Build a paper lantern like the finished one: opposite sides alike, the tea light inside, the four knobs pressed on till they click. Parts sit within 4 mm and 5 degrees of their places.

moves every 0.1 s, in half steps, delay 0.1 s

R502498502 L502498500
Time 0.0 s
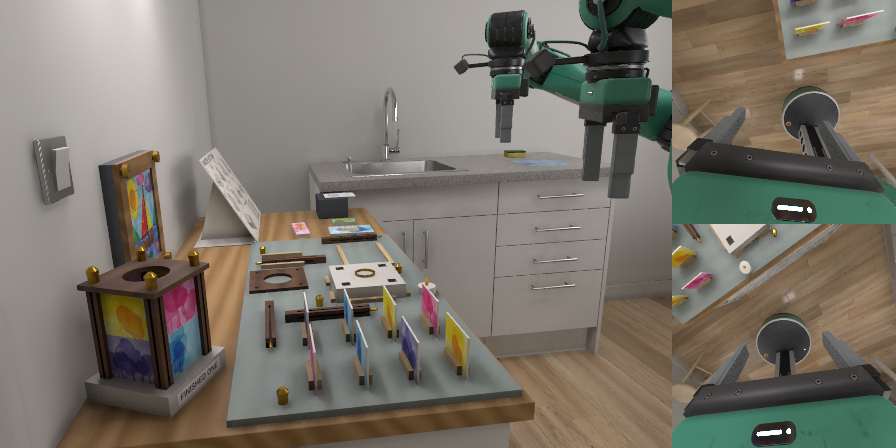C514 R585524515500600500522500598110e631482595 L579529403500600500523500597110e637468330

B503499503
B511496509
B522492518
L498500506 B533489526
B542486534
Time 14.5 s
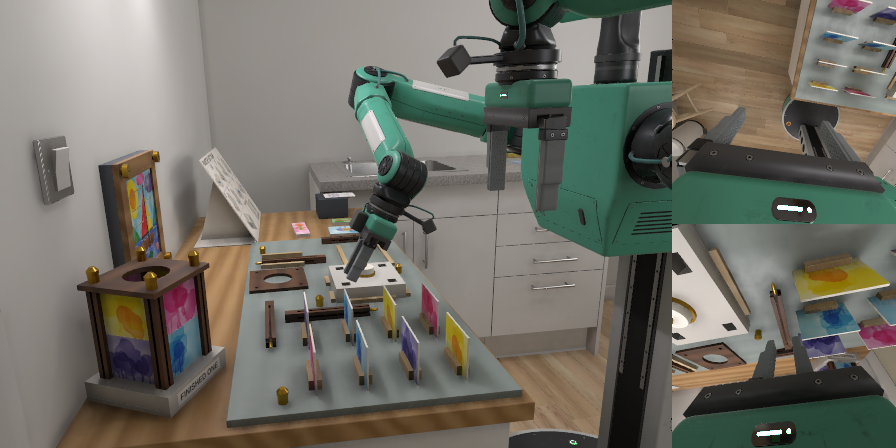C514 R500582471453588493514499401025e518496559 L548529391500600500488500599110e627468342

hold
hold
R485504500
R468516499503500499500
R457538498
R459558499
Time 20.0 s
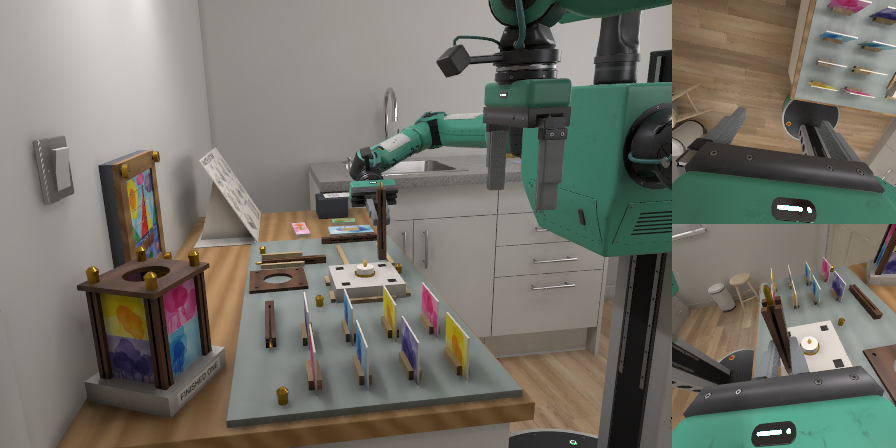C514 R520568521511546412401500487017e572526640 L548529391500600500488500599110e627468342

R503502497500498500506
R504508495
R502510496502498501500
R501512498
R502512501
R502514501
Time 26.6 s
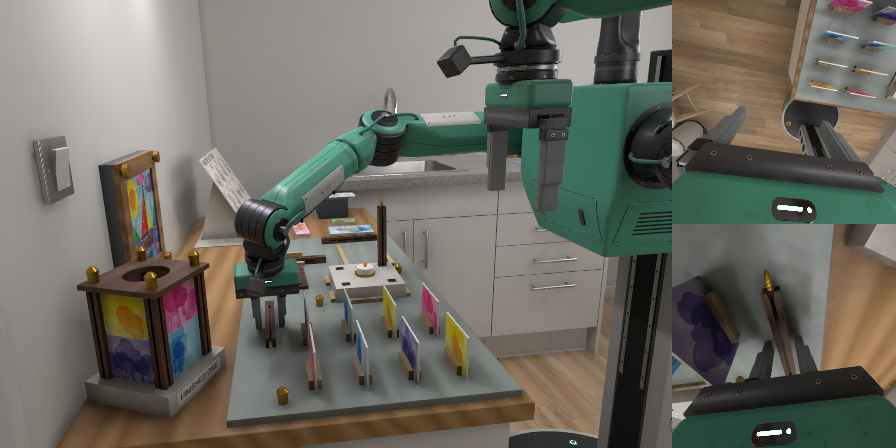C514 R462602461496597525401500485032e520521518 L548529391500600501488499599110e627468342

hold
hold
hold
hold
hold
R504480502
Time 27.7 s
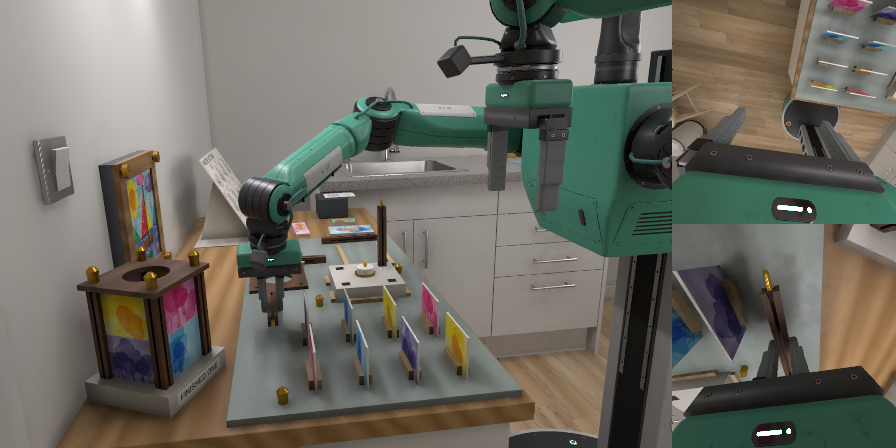C514 R464593464497599513401499485017e517514527 L548529391500600501488499599110e627468342

R542462567447502492500e495474677
R545460571447502492500e510496678
R545460571448500490500
R543460570448500490500
R543462570447500492500
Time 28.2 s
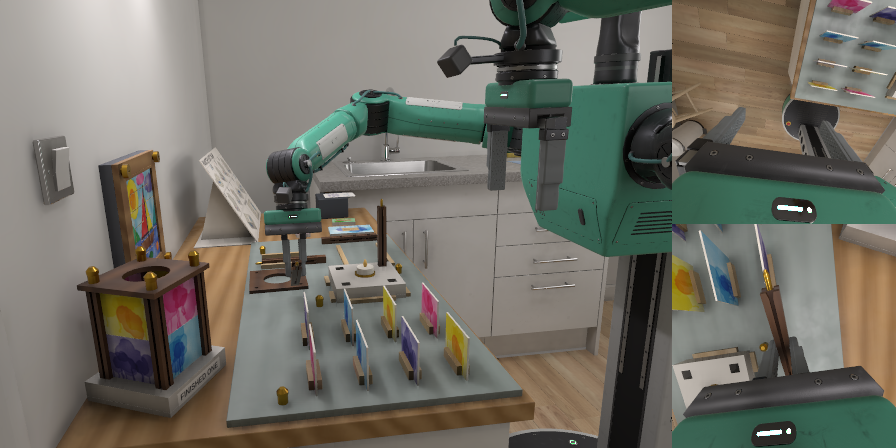C514 R475583481504594466401499486017e518509573 L548529391500600501488499599110e628468342

R544462572447500492500
R545460575447500492500
R543460574447500492500
R544460572446500493500
R542462572448500494500
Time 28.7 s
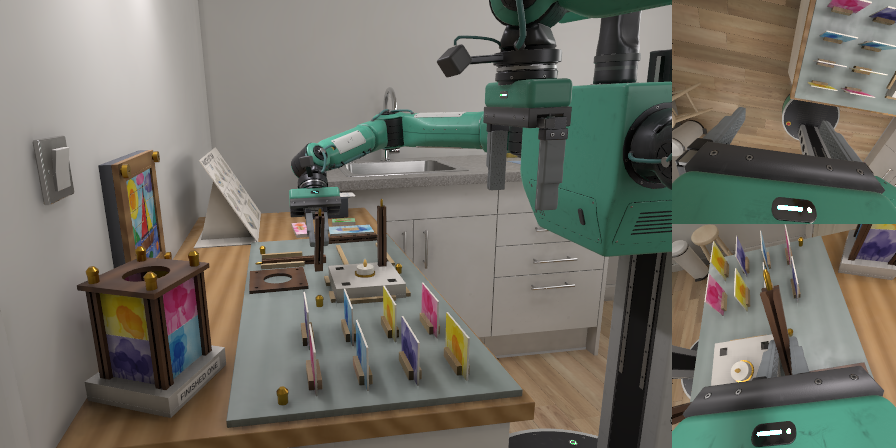C514 R486572501509567426401499486017e535523611 L548529391500600501488499599110e628468341

R541466571449500492500
R537470565451498491500
R527484547461498494500
R516500529473500497500
R508516512484500497500
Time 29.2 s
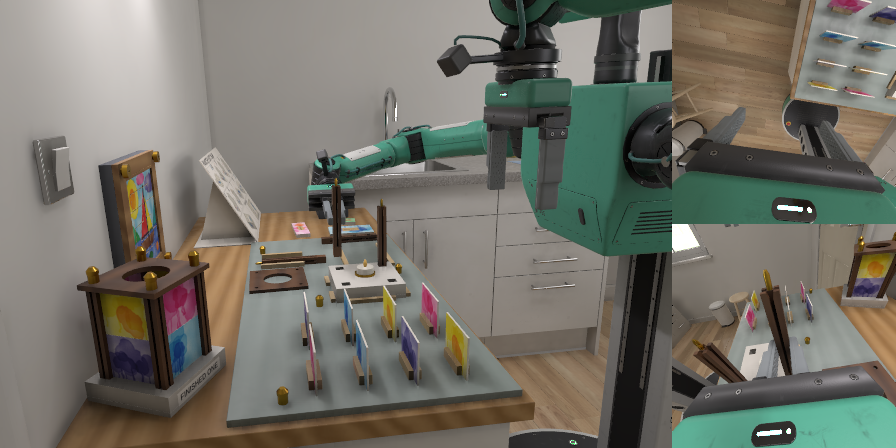C514 R495566517512531406401499487017e556536630 L548529391500600500488500599110e627468342

R504522502490500498500
R503516499
hold
R503498499
hold
hold
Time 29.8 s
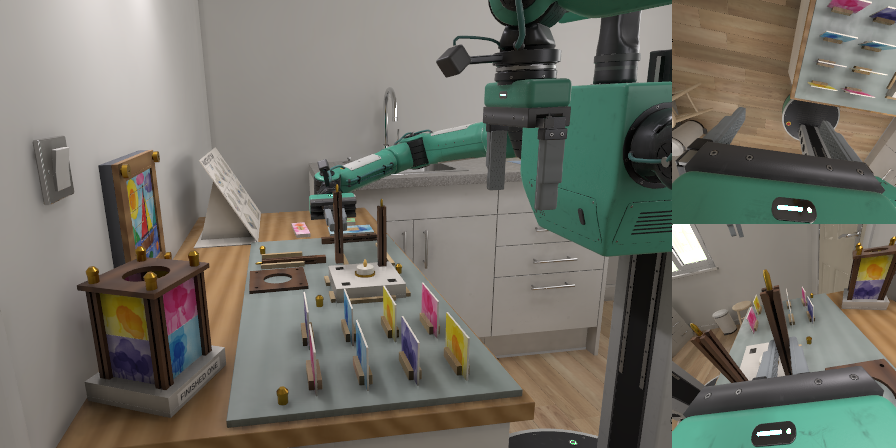C514 R495569517512525404401499487017e558540630 L548529391500600500488500599110e627468342

hold
R501498498
hold
R501498498
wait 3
R504500502499500502506
R504504500
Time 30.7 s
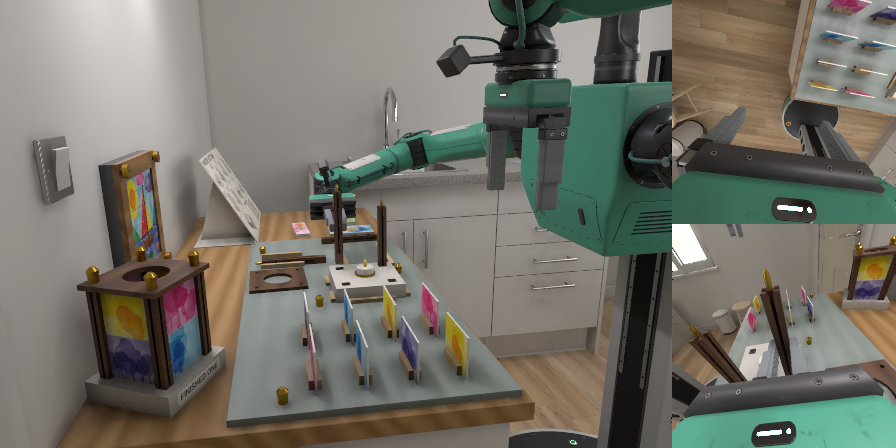C514 R495569517513525404401499487017e557540630 L548529391500600500488500599110e627468342

R504508500
R502512501
R502514501
R503514499
R503516499
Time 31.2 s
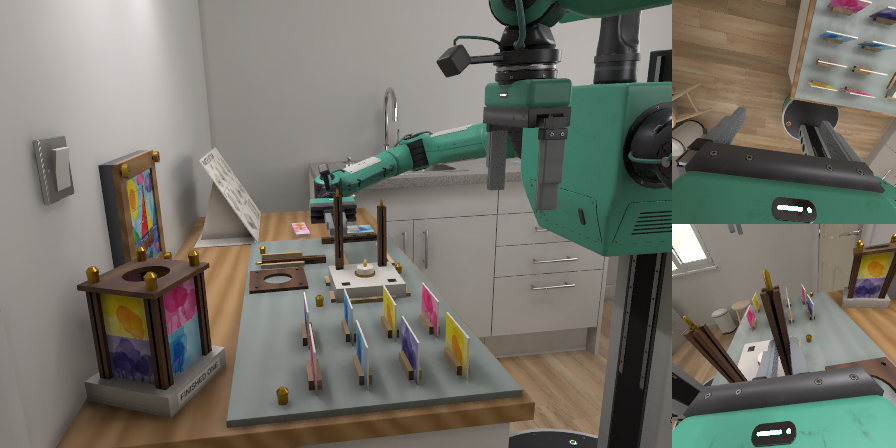C514 R495572517512525404401499487018e558542630 L548529391500600500488500599110e627468342

R502522501
R502530501
R502526501
R502514501
hold
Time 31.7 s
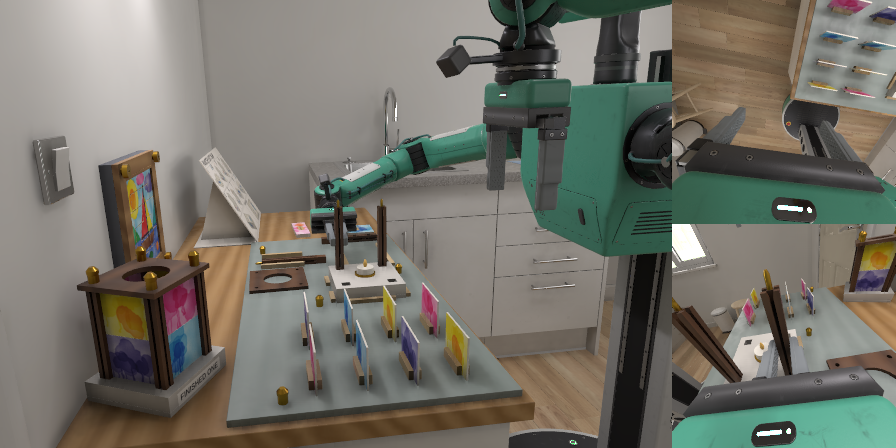C514 R495579517512525404401499487018e557544629 L548529391500600500488500599110e627468342

hold
hold
R502500501500500500514
hold
hold
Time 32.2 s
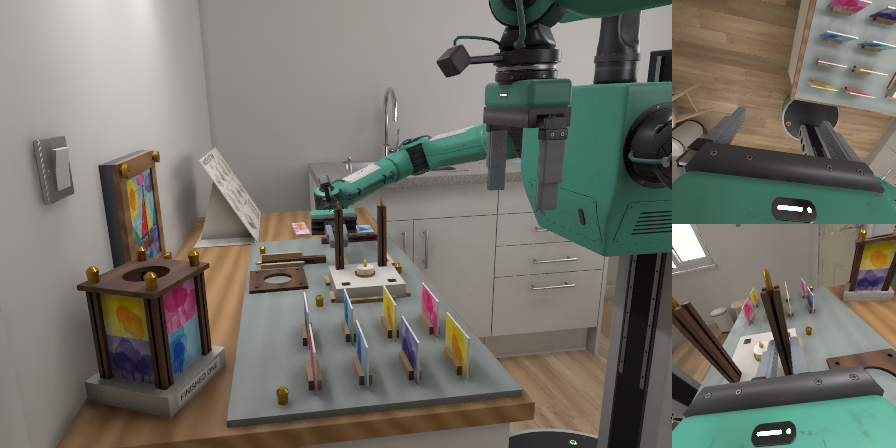C514 R495579517512525404401499487030e557545629 L548529391500600500488500599110e627468342

hold
R502496501 L501498503
R500494515 L491500509500508500500
R500492530503498499500 L479500517500516500500
R505496542513490501500 L465500530500524500500
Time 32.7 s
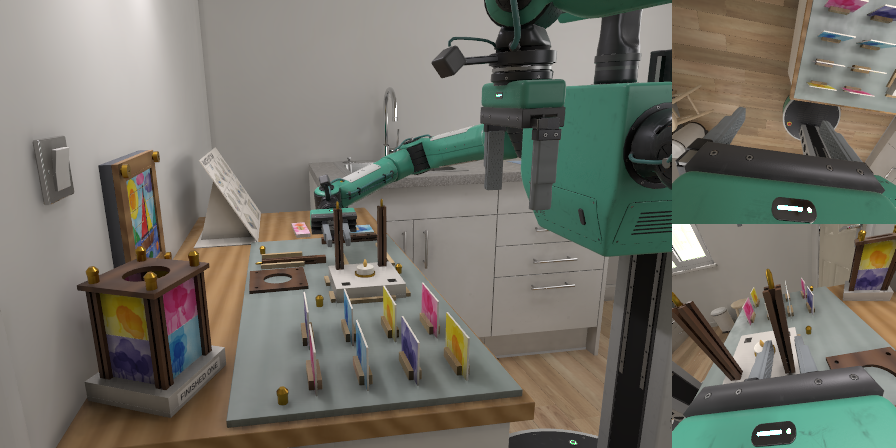C514 R495579519512525404401499487032e558544629 L547530392500600500492500600110e626467342

R514504548522480505500 L454502539500530500500
R519510555532472508500 L452502538500532500500
R523512561537468510500 L458502536500530500500
R526510564538466513500 L471500526501522503500
R525510566538464517500e488468497 L483498514501514503500
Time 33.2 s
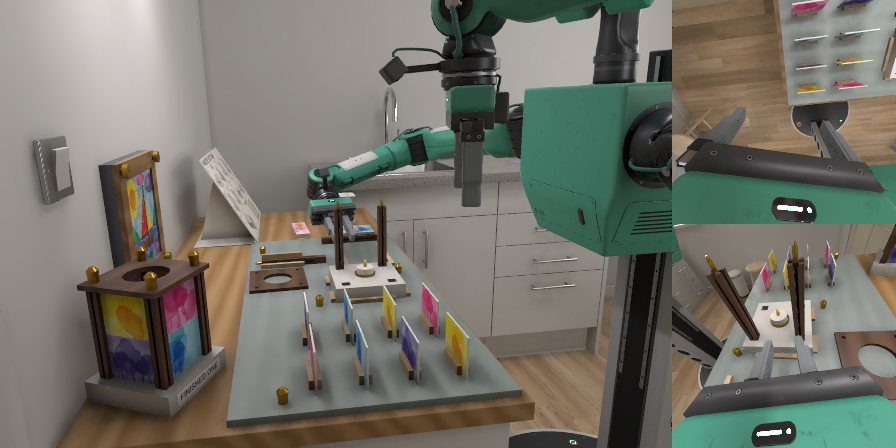C514 R499581534530549418406499465032e558538631 L535530402501600500518500598110e612461349

R525510566538464519500e490466498 L494498504
R523510565537464521500
R522512564534464522500
R519512565532464525500
R516510566532464527500
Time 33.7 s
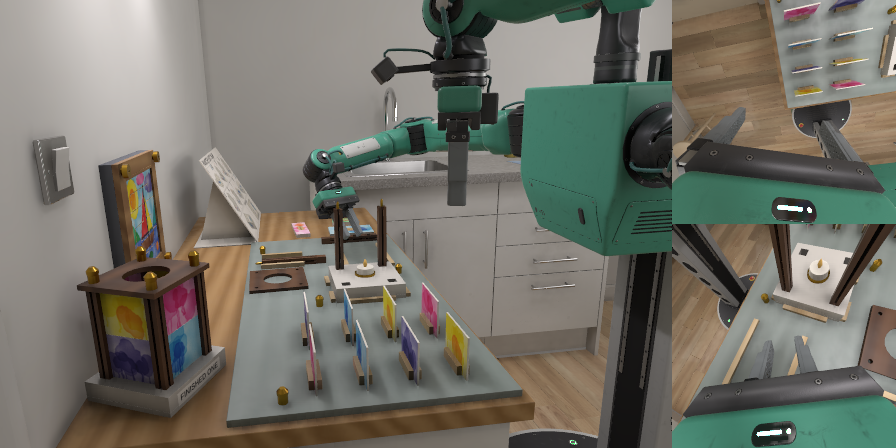C514 R504584550539576448421499439032e558530632 L533530403500600500523500597110e609460350

R516508566529464528500
R515508564526464531500
R515508564525464533500
R513506563522464534500
R511506564519464535500
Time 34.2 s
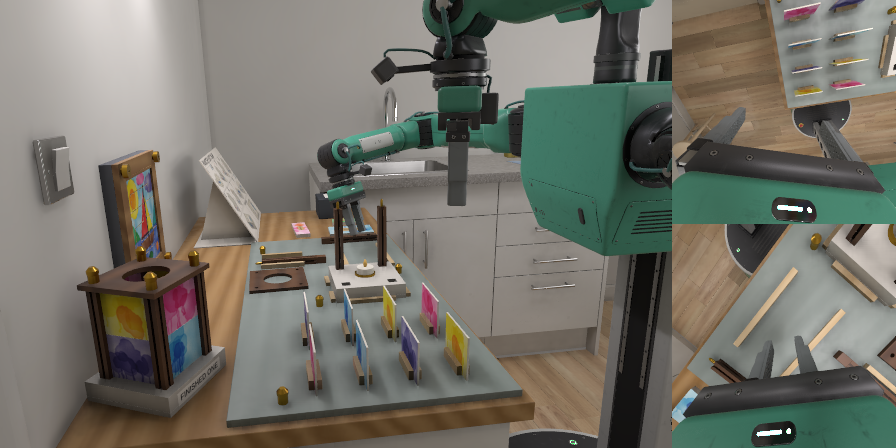C514 R509587569524596485449499414032e565526637 L533530403500600500522500597110e609460350

R509506563517464536500
R510504561514464537500
R509504559511464538500
R510504557509466539500
R508504556506466540500
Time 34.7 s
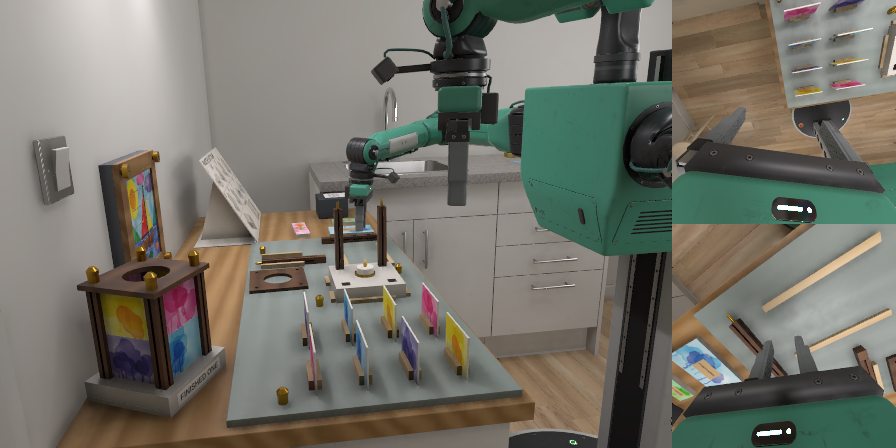C514 R510589586491600501481499402032e583524645 L533530403500600500522500597110e609460350

R509504554504466541500
R510502551500466539500
R510502546500470535500e596490510
R507504534499478526500e568498504
R504504520497486516500
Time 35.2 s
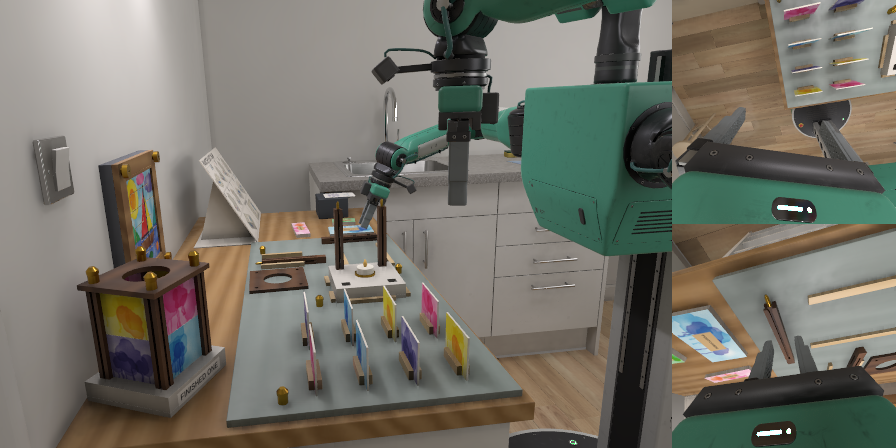C514 R513590600458590496511500401032e611521650 L533530403500600500522500597110e609460350

hold
R502502501499498502500
hold
hold
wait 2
L504498500
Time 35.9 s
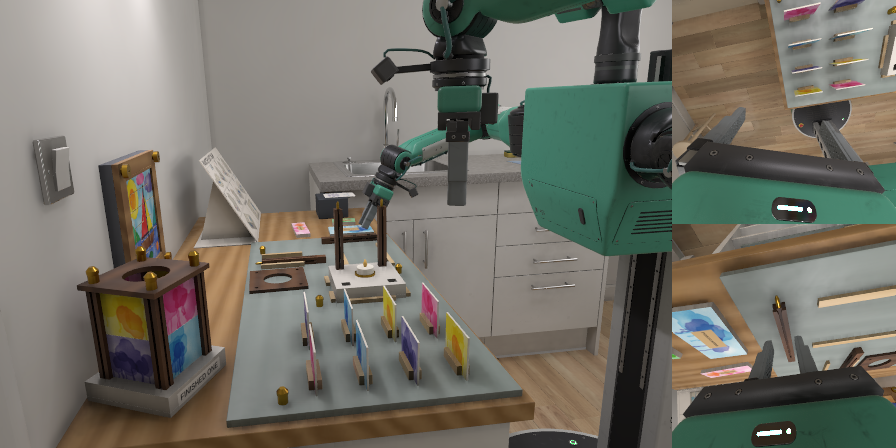C514 R513591602453588492516500401032e617521650 L533530403500600500522500597110e609460350

L505498498
hold
L503498497
hold
hold
R488506497
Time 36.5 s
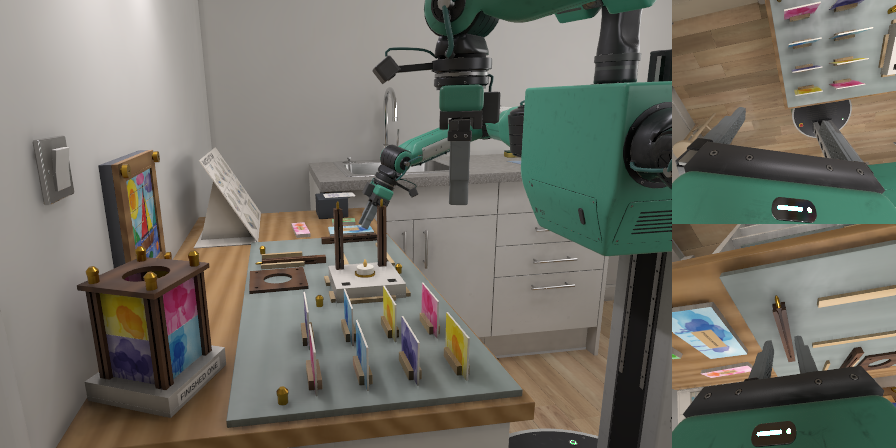C514 R513591602453588492516500401032e617521650 L533530403500600500522500597110e609460350

R473514492
R463528490502500501500
R463536490501500503500
R476534494
R493524497
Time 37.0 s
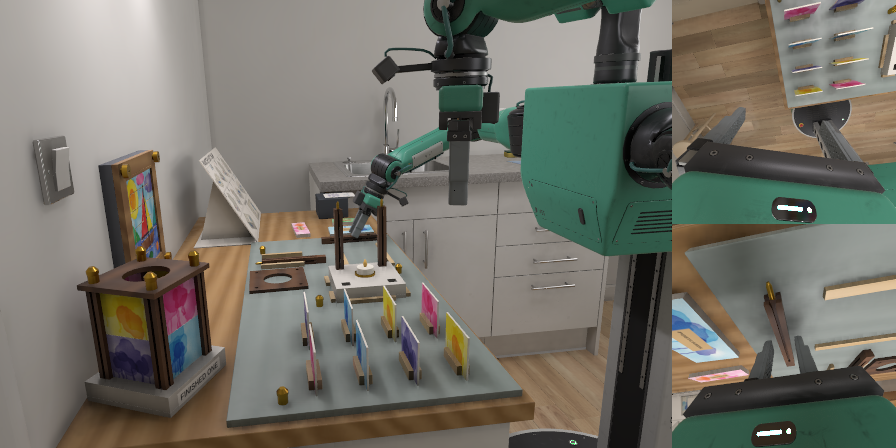C514 R504598600453588492516500401032e607522650 L533530403500600500522500597110e609460350

R501510498
hold
hold
R501498498500500500469
hold
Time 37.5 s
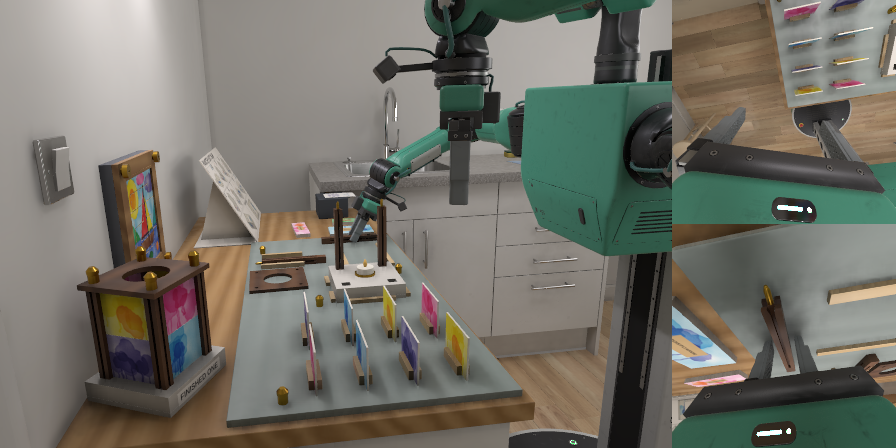C514 R504601599453588492516500401031e605522650 L533530403500600500522500597110e609460350

hold
hold
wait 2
R503482499
R503470493501496498500
R503464473504482491500
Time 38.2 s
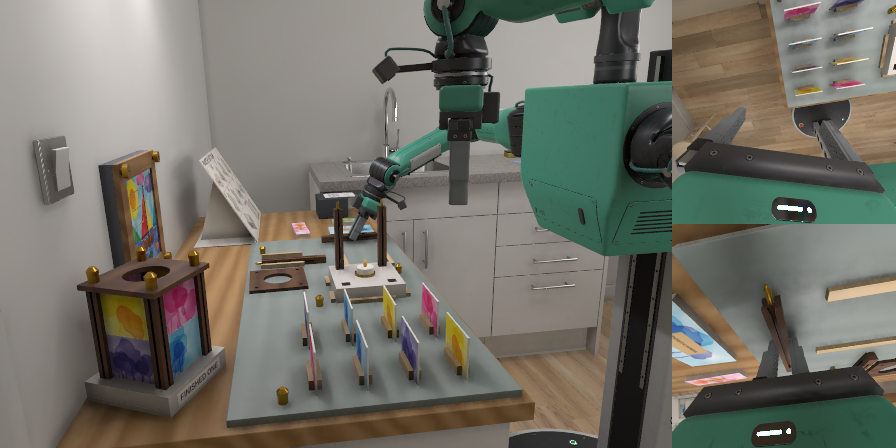C514 R504599599453588492516500401017e605522650 L533530403500600500522500597110e609460350

R504466451505468485500
R504466436506458481500
R507466431508454477500
R508464429512452477500
R507464431513450480500
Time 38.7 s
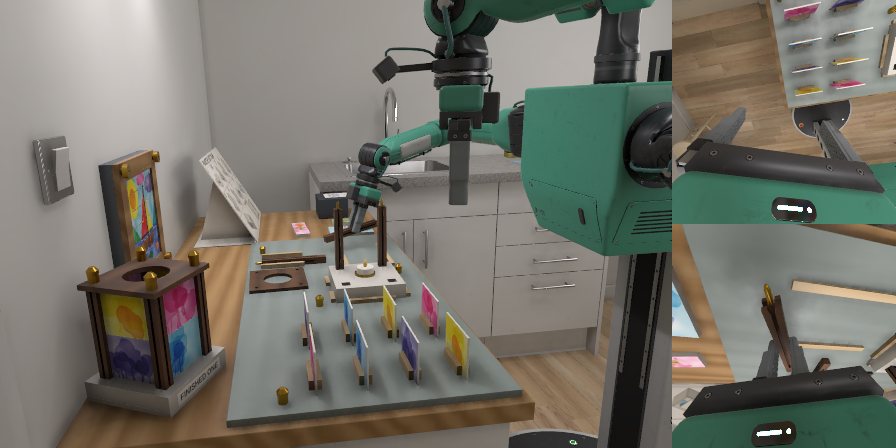C514 R505590585472595485548501412017e596523648 L533530403500600500522500597110e609460350

R506464433515452481500
R505464434517452481500
R505464434519452482500e404490464
R505464434520452485500e407486458
R504462436521452487500e408486450
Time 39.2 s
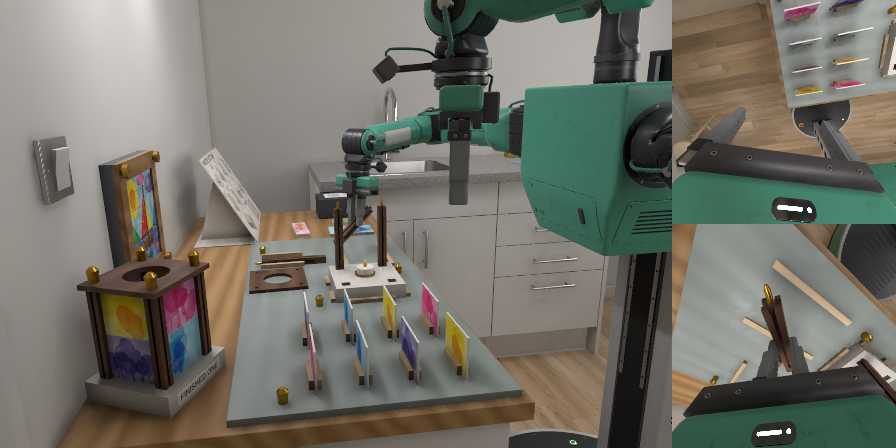C514 R506582569493599492580501439017e573523641 L533530403500600500522500597110e609460350

R504464438523452488500e411482445
R502464437524452491500
R499462438523452493500
R499460438524452495500
R499462438525452498500
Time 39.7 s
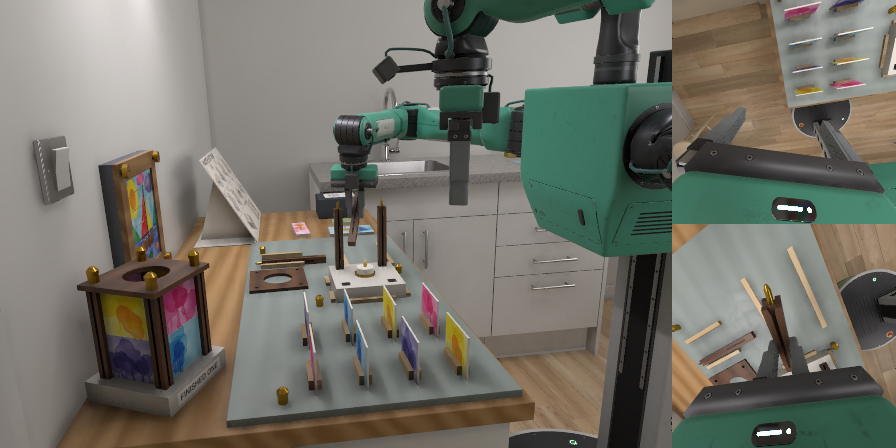C514 R506571550501599515599501486017e550518626 L533530403500600500522500597110e609460350

R497462437524452500500e434462427
R497462437523452502500e443438422
R495462438524452506500e453422420
R495460438523452508500e464412418
R494460436522452510500e474410416
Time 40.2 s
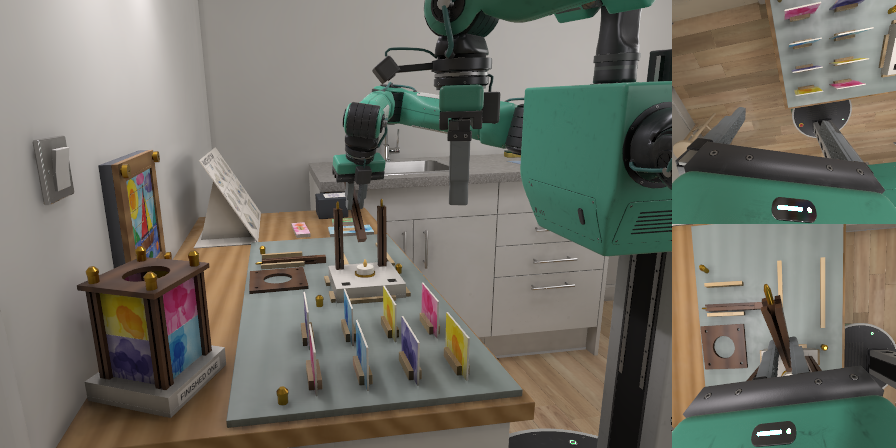C514 R505562535490593534596501527017e533504606 L533530403500600500522500597110e609460350

R492460435521452512500e482412413
R491462437520452513500e487432422
R491464437518452514500e488456433
R492472439517450516500e489470440
R491478441516450518500
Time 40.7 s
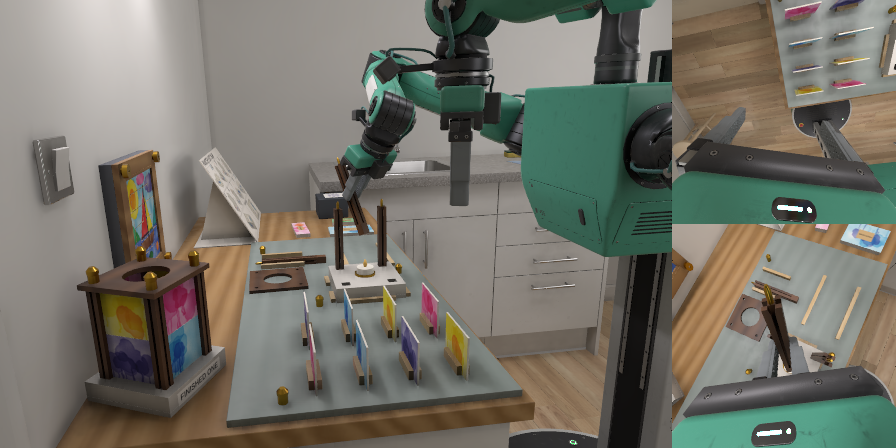C514 R502552516459582541571501570017e529484585 L533530402500600500522500597110e609460350

R491486446513452519500
R491494448513452521500
R492504450510452522500
R494514456507452523500
R495528463506450525500
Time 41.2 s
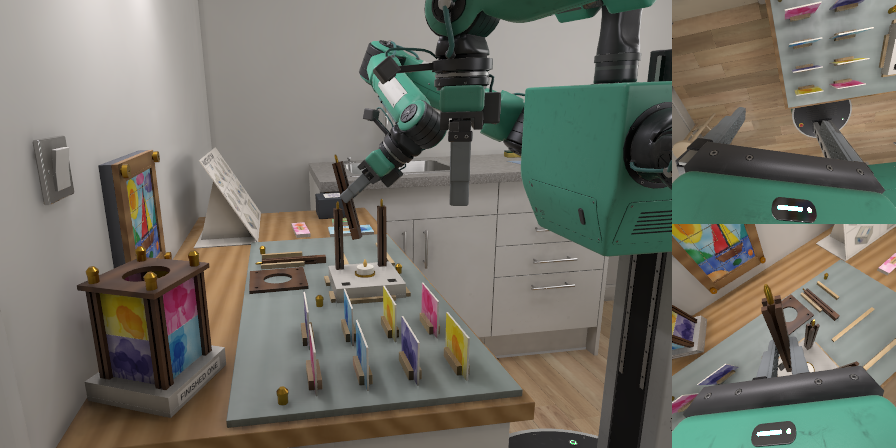C514 R499550501429566524533501595017e527480573 L533530402500600500522500597110e609460350

R494542469504450526500e486536502
R495558476501454522500e482552512
R498564486499460522500
R501554492500470515500
R503538497499484508500
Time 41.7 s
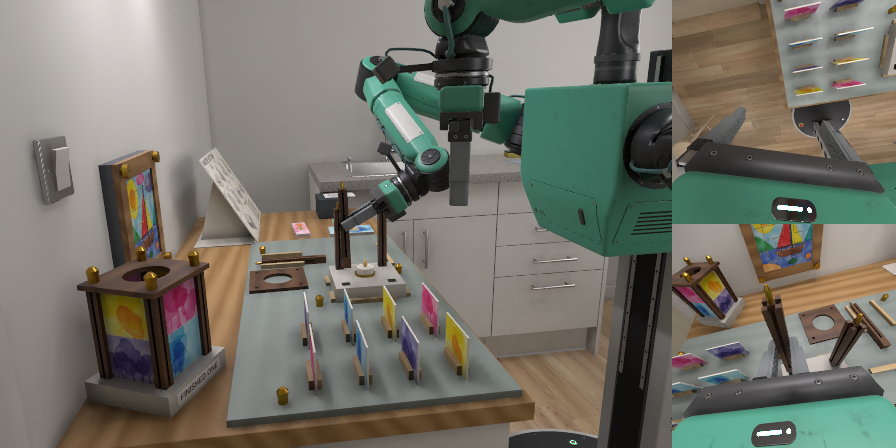C514 R498565494413549492491500600017e523489573 L533530403500600500522500597110e609460350

R503518499498494504500
R502504501
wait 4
R501498503
R500498504
hold
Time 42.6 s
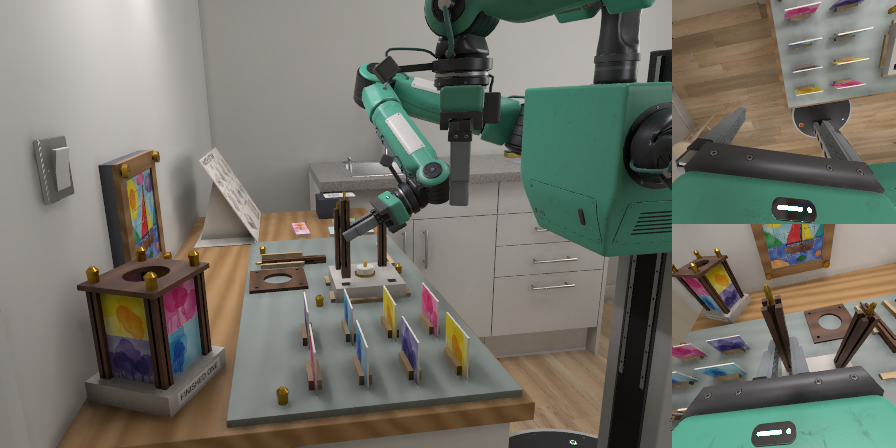C514 R498568493412547488487501599017e522493574 L533530402500600500522500597110e609460350

hold
hold
R504504502501500498506
R504510502
R502512501
R501512503
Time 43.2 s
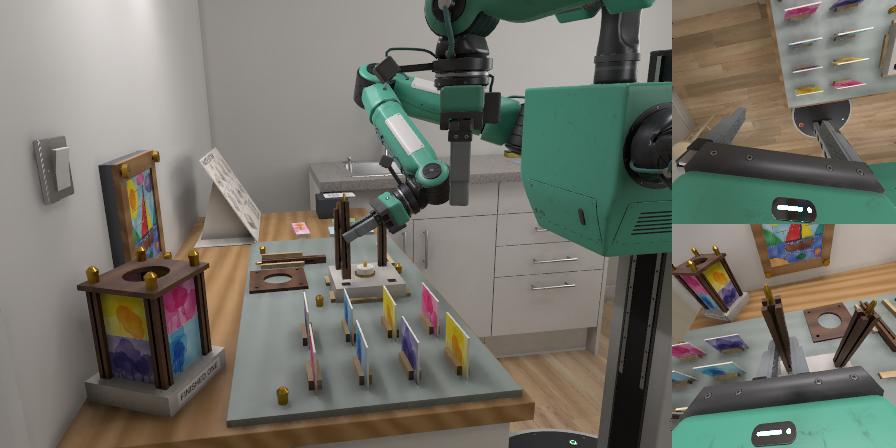C514 R498569493413548488487500599017e522493574 L533530402500600500522500597110e609460350

R501512503
R504514502
R504518502
R502522501
R502526501501498498500
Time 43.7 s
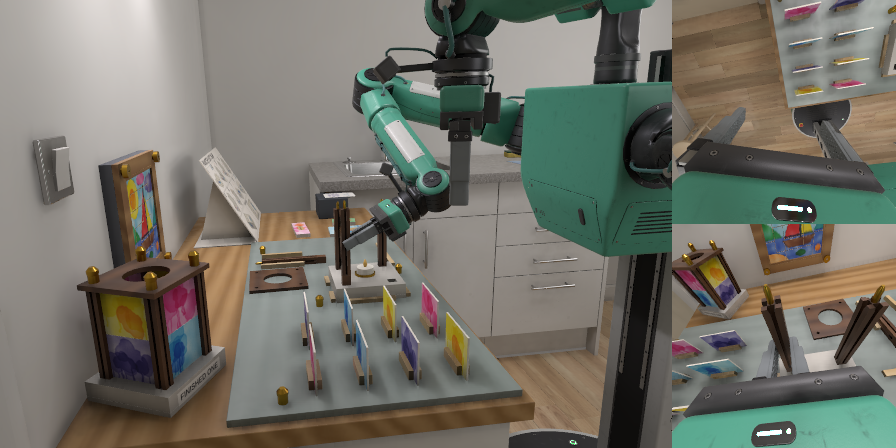C514 R498573493413547488487500599018e520496573 L533530403500600500522500597110e609460350

R502524501
R504516502
hold
hold
R504500502500500500514
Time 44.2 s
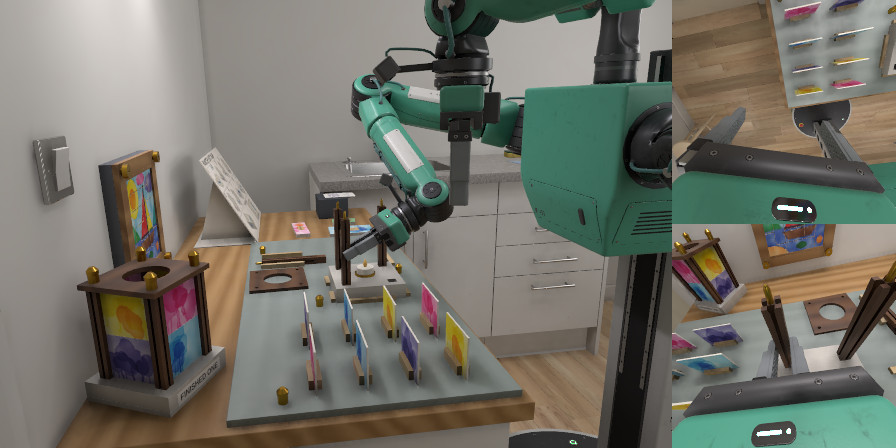C514 R498578493413547488486500599017e519500572 L533530403500600500522500597110e609460350

hold
R501500503
hold
R504496502
R516490503
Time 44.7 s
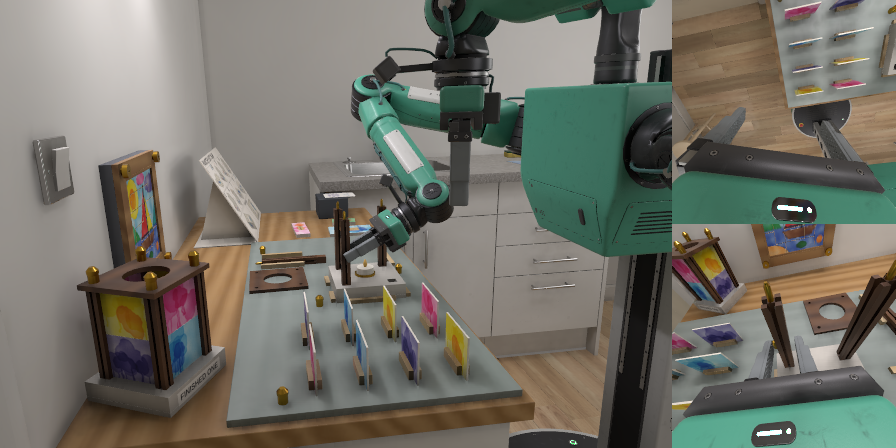C514 R498579493413547488486500599031e519500572 L533530402500600500522500597110e609460350

R526478505
R524454504
R514430504
R505408502
R501396503
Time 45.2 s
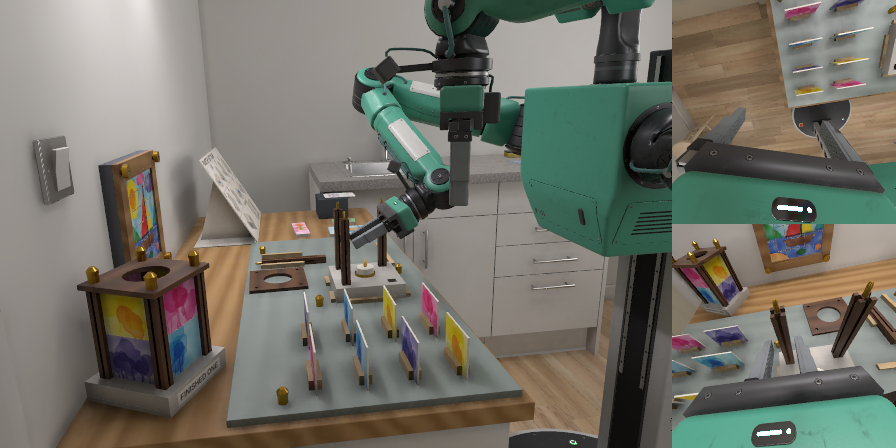C514 R502569494413547488486500599031e521494573 L533530402500600500522500597110e609460350

R502392501
R501392503499502497500e544430533
R498396505e547434536
R493406515501500494500
R482444536503500479500
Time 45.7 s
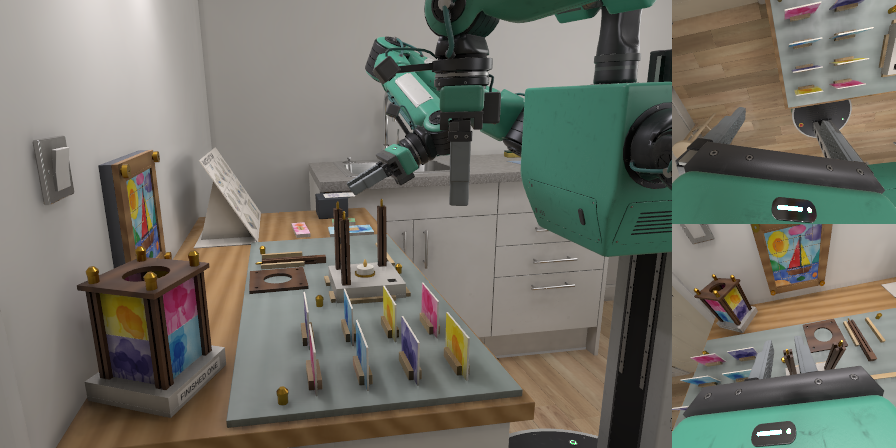C514 R502541494413548488487500599031e532475583 L533530402500600500522500597110e609460350

R470490557505500465500
R465534570506500457500
R463560573505500454500
R465572574505500454500
R465574574506500452500
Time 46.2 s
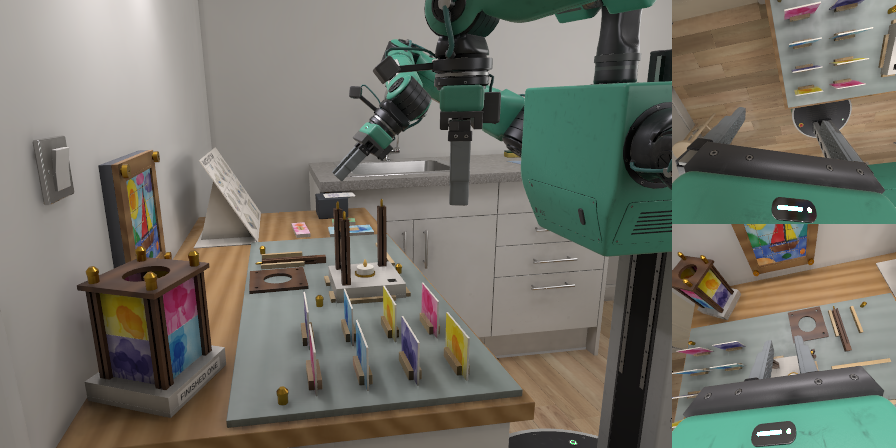C514 R495539507430570490486500599031e542478603 L533530403500600500522500597110e609460350

R467572575506500452500e504538530
R467570575507500455500
R467568573507500455500
R467568573506500452500
R467566573506500452500
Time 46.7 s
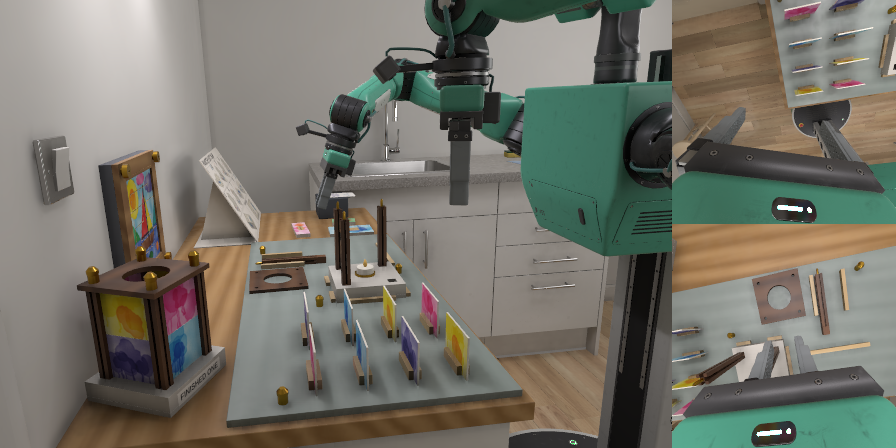C514 R484561528471595495487501599031e543489611 L533530403500600500522500597110e609460350

R468566571507500455500
R469566569507500455500
R472564567506500457500
R478556554506500468500e463536461
R484548537505498478500e473528468
